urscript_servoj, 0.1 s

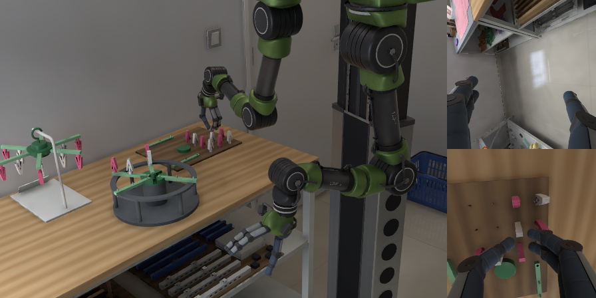R joints 89 14 92 10 -74 163, 103 -733 91, -3 10 -99, -31 94 11, 19, tips 0 -19 145, 12 17 146, -12 17 146. L joints 0 -20 130 0 -105 0, 431 220 125, 71 1 -71, -71 0 -71, 126, tips 0 75 145, 12 -74 147, -12 -74 147. Torso joints 695. Base. Camera 967 1251 955, -38 -83 -41, -90 44 -5
servoj([1.5552, 0.2471, 1.6059, 0.1750, -1.2885, 2.8426]) # right
rq_move(217) # right
set_thumb([0.000, -0.019, 0.145]) # right
set_index([0.012, 0.017, 0.146]) # right
set_middle([-0.012, 0.017, 0.146]) # right
servoj([-0.0030, -0.3489, 2.2656, -0.0028, -1.8281, 0.0056]) # left
rq_move(0) # left
set_thumb([0.000, 0.075, 0.145]) # left
set_index([0.012, -0.074, 0.147]) # left
set_middle([-0.012, -0.074, 0.147]) # left
set_torso([0.695])
set_base([0.000, 0.000, 0.0000])

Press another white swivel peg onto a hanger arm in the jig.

servoj([1.5565, 0.2443, 1.6028, 0.1641, -1.2755, 2.8525]) # right
servoj([-0.0020, -0.3489, 2.2653, -0.0028, -1.8277, 0.0048]) # left
set_base([0.000, 0.000, 0.0001])
